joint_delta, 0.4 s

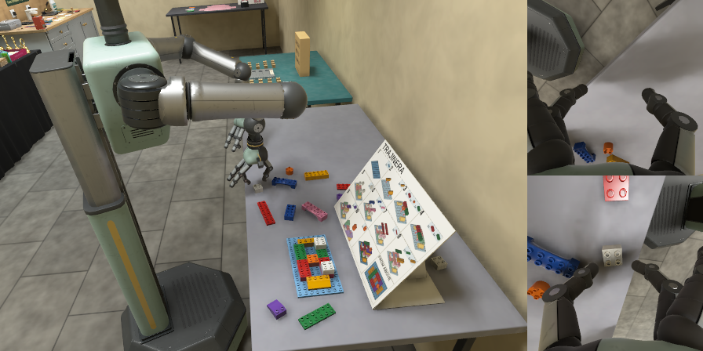R joints 83 13 -110 102 -70 -9 5, 406 -18 804, -4 0 -100, -99 10 4, 45, tips 0 -32 145, 23 102 129, 0 31 146, -23 102 130. L joints 78 49 -99 104 -74 -13 -12, 475 260 820, 0 1 -100, 92 39 0, 76, tips 0 48 145, 23 -102 129, 0 -46 146, -23 -101 131. Torso joints 755. Base. Camera 38 -1030 1558, 30 77 -57, 91 -40 -6

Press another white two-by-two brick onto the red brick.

R498500500497501502496501t500500500i500500500m500500500r500500500 L500500500500500500499499t500500500i500501501m500500500r500497497 B500500500
